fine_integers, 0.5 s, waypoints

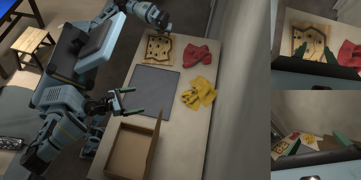R 456 -272 1210, 89 41 -21, 42 -90 4, 110. L 546 479 918, 7 35 -94, 99 -16 1, 60. Base. Camera 559 -896 2180, -10 57 -82, 99 12 -3
45603,-27177,120974,-22140,-5334,-17994,11000,54630,47854,91777,-21985,-18734,-4097,5959,0,0,0

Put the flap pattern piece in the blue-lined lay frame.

45647,-27164,120958,-22135,-5372,-18031,11000,47868,44478,95848,-24797,-15434,-4522,10999,68,14,-3
